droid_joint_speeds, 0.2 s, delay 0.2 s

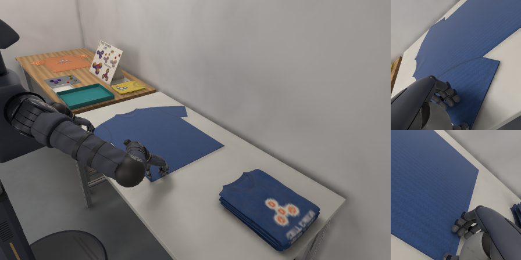R joints 48 64 -85 113 19 -56 82, 474 -288 23, 0 0 -100, 99 -13 0, 40, tips 15 19 124, 21 74 125, 4 74 125, -12 75 122, -28 77 109. L joints 19 62 -59 124 13 -58 63, 408 231 23, 0 0 -100, -99 13 0, 40, tips 15 -19 124, 21 -74 125, 4 -74 125, -12 -75 122, -28 -77 109. Torso joints 753. Base. Camera -151 -1050 876, 65 55 -52, 67 -75 5

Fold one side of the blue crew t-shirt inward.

[-0.01, 0.00, 0.00, -0.02, -0.01, 0.02, 0.00, 0.58, 0.000, 0.000, 0.000, 0.000, 0.000, 0.000, 0.000, 0.000, 0.000, 0.000, 0.000, 0.000, 0.000, 0.000, 0.000, -0.01, -0.01, 0.00, -0.02, -0.01, 0.01, 0.00, 0.59, 0.000, 0.000, 0.000, 0.000, 0.000, 0.000, 0.000, 0.000, 0.000, 0.000, 0.000, 0.000, 0.000, 0.000, 0.000, 0.000, 0.000, 0.000, 0.00]
